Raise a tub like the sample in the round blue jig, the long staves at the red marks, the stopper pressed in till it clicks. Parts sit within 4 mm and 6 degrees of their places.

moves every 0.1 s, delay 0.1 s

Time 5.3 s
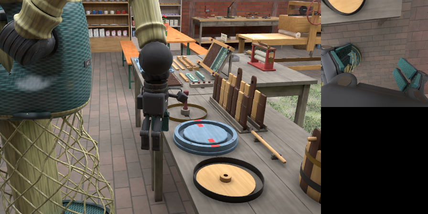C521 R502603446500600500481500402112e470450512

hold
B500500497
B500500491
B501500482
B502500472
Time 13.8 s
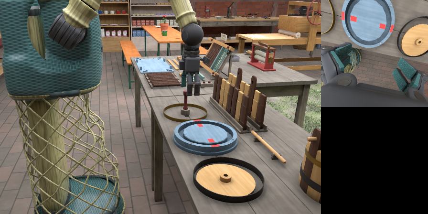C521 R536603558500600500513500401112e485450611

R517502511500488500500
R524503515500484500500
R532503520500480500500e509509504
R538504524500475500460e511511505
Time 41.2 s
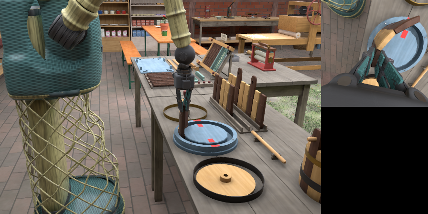C521 R530625570501600500598499518013e491454580

hold
R500501500
hold
hold
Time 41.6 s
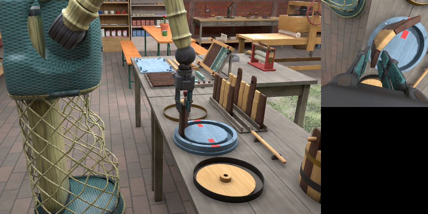C521 R530626570500600500598500518030e491454580

hold
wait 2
R500498500
R500496501
R499493501
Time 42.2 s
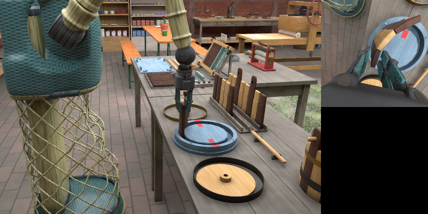C521 R530625570500600500598500518030e491454580

R499489500
R501483500e488489508
R504480502e487487511
R516482509e493492513
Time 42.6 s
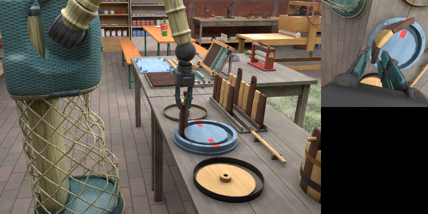C521 R530620570500600500598500518030e487451582

R530486514499499500500
R540492520
R546496524500500500504
R551497527
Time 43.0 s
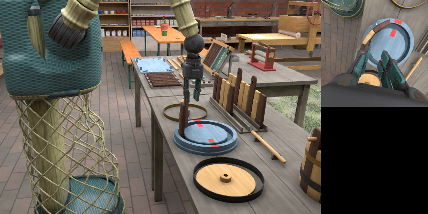C521 R542614575500600499598500519030e487450589

R554498529e518519524
R556498531e519521525
R557498532e520523523
R557498532e520525521
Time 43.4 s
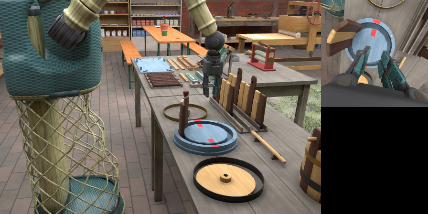C521 R565613588500600499598501519034e495458599

R556499531e520528520
R556499531e521530518
R557499531e521532517
R557499531e521535515
